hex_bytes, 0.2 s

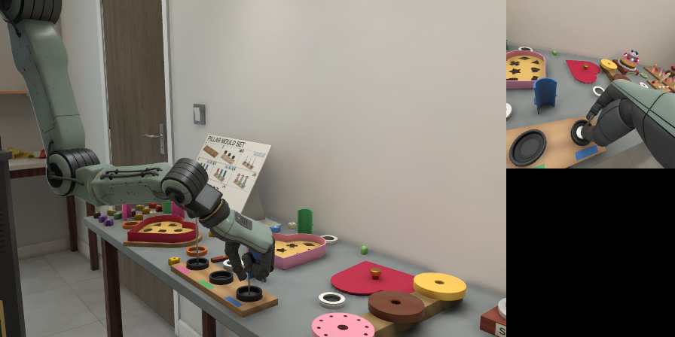R -8 394 943, -1 96 27, 100 1 -1, 5, tips 20 39 149, 21 74 150, 8 52 89, -13 49 80. Base. Camera 1262, 0 17 98, 100 1 0

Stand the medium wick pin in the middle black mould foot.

821800787800800800F4A800800800800800800800800800800800800800800800
